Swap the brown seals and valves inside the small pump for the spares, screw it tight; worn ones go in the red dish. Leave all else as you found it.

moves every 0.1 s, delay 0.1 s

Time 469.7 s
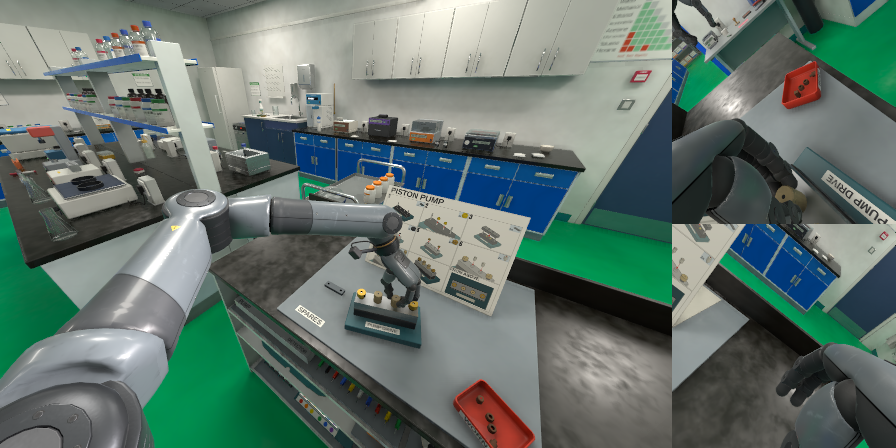C531 R638588286499600500560500580056t517511624i527583625m506583624r484583621e607519181 L540616346494600506420492559012t516468623i525440625m506440624r486457557e444547330

L498500497500528502500
R500499499 L497500497500528501500
L496500497500528501500e523504501
L496500497500529502500
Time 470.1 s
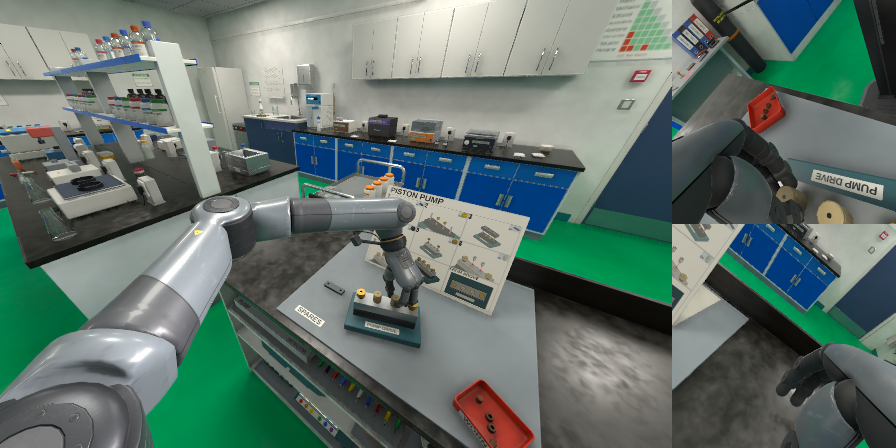C531 R638588286499600500560500580056t517511624i527583625m506583624r484583621e607519181 L540616347497600508455492589012t519468623i525439625m506441624r486457557e453550331

L496500497501528502500
L495500497501528502500
L495500498500522502500t502457476m500517489e518500498
L495500498500515502500e512496498
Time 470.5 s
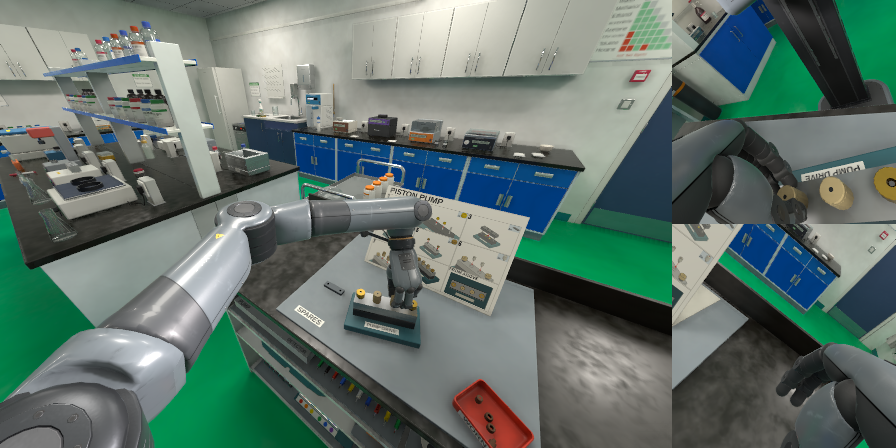C531 R638588286499600500560500580056t517511624i527583625m506583624r484583621e607519182 L539616347501600509490491599011t521468623i525439625m506442624r486457557e462552330

L494500498500511502500e507496498
L498499499500500500500
hold
Lt498458476i498526488m500516490
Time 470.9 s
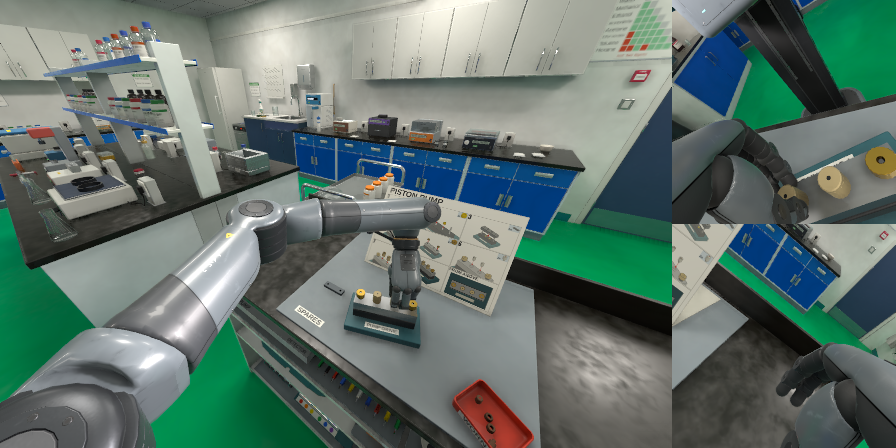C531 R638589286499600500560500580056t517511624i527583625m506583624r484583621e607519182 L540616347502600508509491599011t523468623i525439625m506443623r486457557e465550330

hold
R501500498 L499499499
R500499498 Lt500462481i498523490m500515491
L498499498501495502500t498481494i499511497m500507497
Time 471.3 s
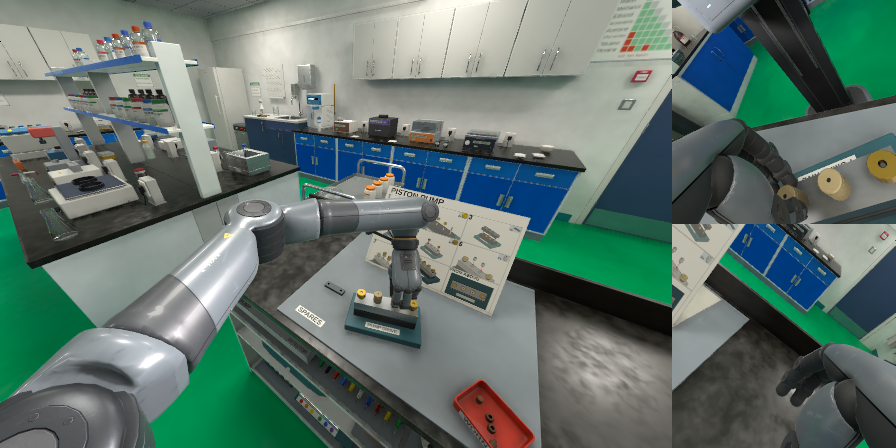C531 R638589286499600500560500580056t517511624i527583625m506583624r484583621e607519182 L540616347503600508505492600011t522468623i525439625m506442624r486457557e466551330

L496498498501487503500t500501500i500499500m500499500
L496498498500488503500
Lt501501500i500498500m500498500
Lt501500499i500498500m500498500
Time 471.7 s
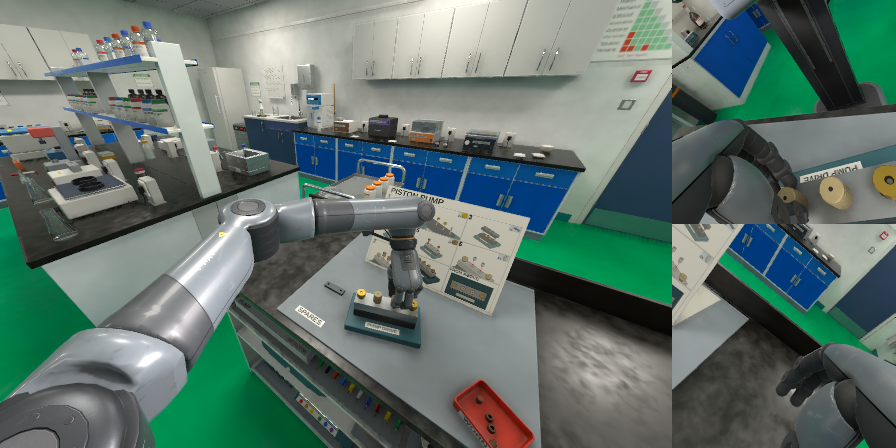C531 R638588286499600500560500580056t517511624i527583625m506583624r484583621e607519181 L540616347500600509492491599016t522471624i525438625m506441624r486457557e463550330

Lt501502499i500496500m500496500
Lt498505500i501494500m500492500r500502504
L499500500t495505500m500492500r500501505
L499499500t495502500m500495500r500501505
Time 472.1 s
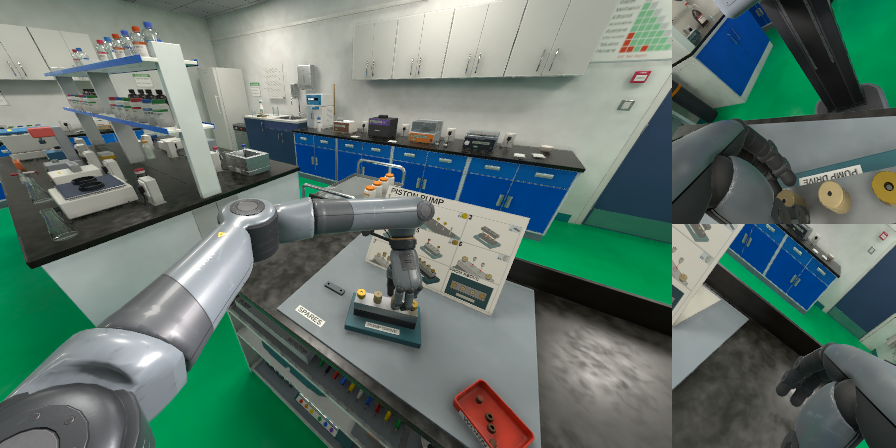C531 R639588286499600500560500580056t517511624i527583625m506583624r484583621e607519182 L539615347499600509492491599023t522474623i525434625m506436624r487458558e463550331

L499493500m500499500r500501505
L500484499t499499500i500500499r500501505
L500478499502494500500
L500474499504485501500
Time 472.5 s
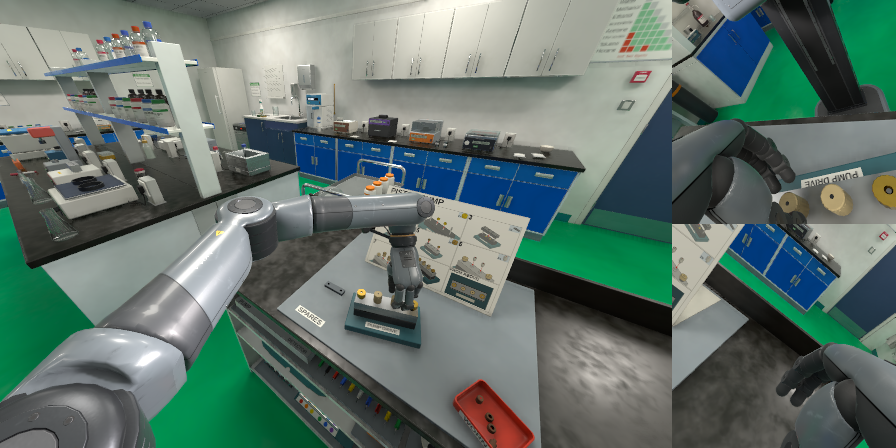C531 R639588286499600500560500580056t517511624i527583625m506583624r484583621e607519182 L539612347499600509492491599028t517476623i526431625m506431624r487459565e462549330

L497471500505472502500e475478499
L493469501505459502500e465473497
R499499501 L487472503504451502500e456474493
L482474504502448501500e454474489
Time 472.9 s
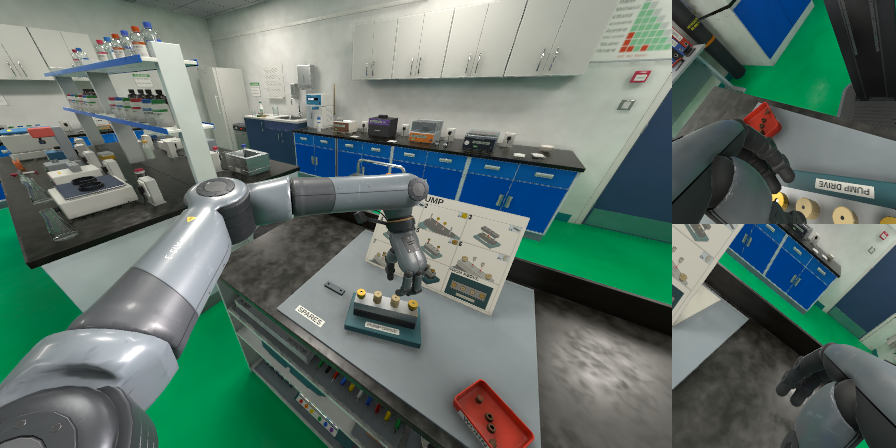C531 R639588286499600500560500580056t517511624i527583625m506583624r484583621e607519182 L538602347493599515462484591028t517475623i526431624m506431624r487459566e451540330

L477477506500448500500e454475485
L475481507499449500500e455478481
R500500499 L476487507499448499500e460482480
L478492506500448497500e464486479
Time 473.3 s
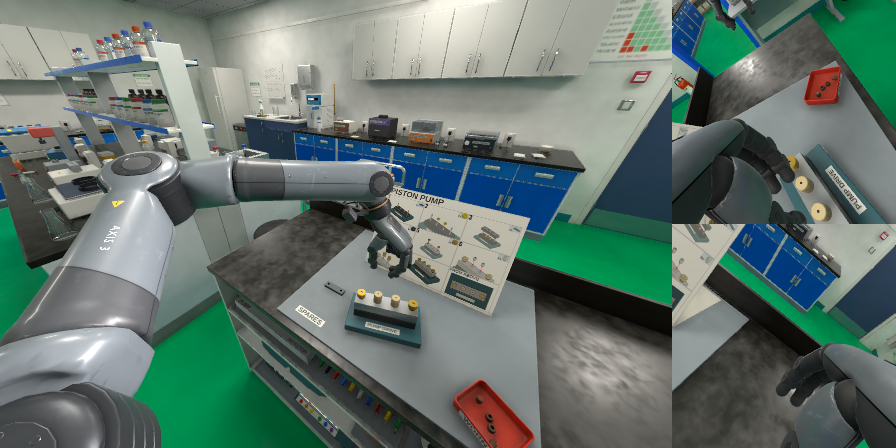C531 R639588286499600500560500580056t517511624i527583625m506583624r484583621e608519182 L528590349481598506406480528028t517475623i526431624m506431624r487459566e432529324

L481495505500448495500e467489479
L483497504501448495500
L486499503503449494500
L489500502505452494500
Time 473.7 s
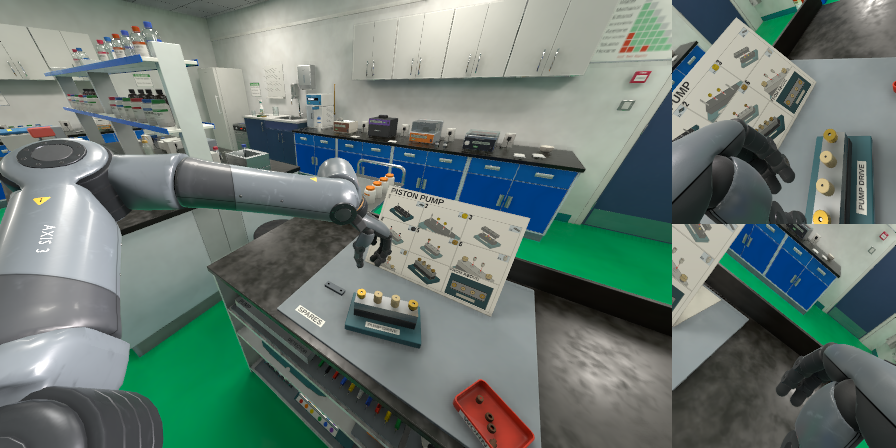C531 R639588286499600500560500580056t517511624i527583625m506583624r484583621e607519182 L519588351487599494413486452028t517475623i526431624m506431624r487459566e418524315

L492501502506461495500
L495503501506471496500
L498503500504483497500
L499501500502494499500
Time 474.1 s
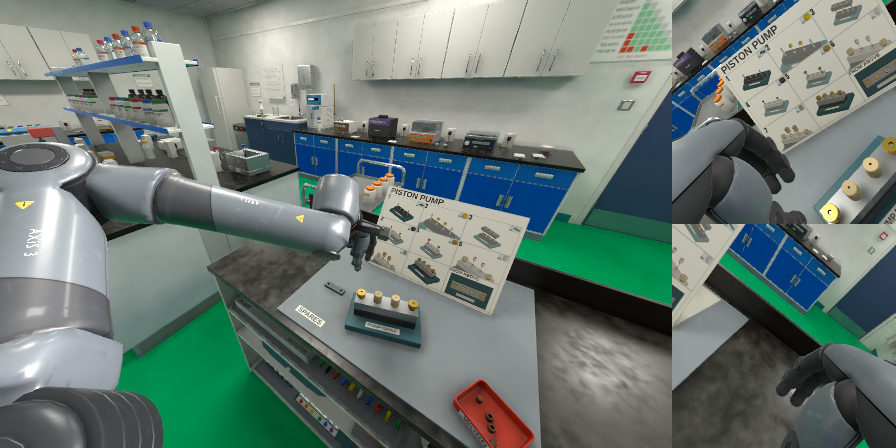C531 R639588286499600500560500580056t517511624i527583625m506583624r484583621e607519182 L516588352498600499454498411028t517475623i526431624m506431624r487459566e415525314

hold
hold
hold
L500500501
hold
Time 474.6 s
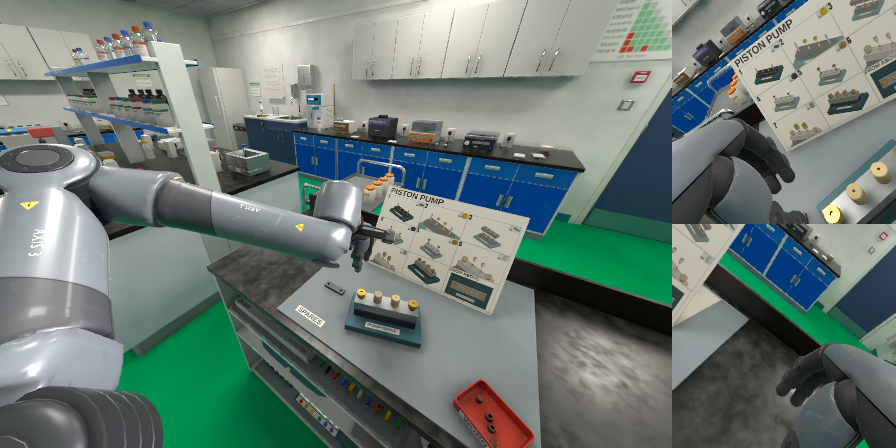C531 R638588286499600500560500580056t517511624i527583625m506583624r484583621e607519182 L516588352499600501459500409028t517475623i526431624m506431624r487459566e415525314

hold
hold
hold
hold
